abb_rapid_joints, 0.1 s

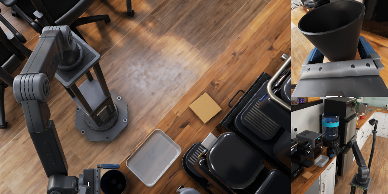R joints 44 51 96 -95 -81 -146, 496 -216 62, 68 71 -17, 72 -69 0, 94. Camera 585 -171 966, -23 25 -94, 74 67 0
MoveAbsJ [43.5,50.6,95.6,-95.2,-81.4,-145.8], vmax, fine, tool0;
g_MoveTo 94.0;

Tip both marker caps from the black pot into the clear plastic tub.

MoveAbsJ [43.1,50.6,95.6,-94.8,-81.1,-145.8], vmax, fine, tool0;
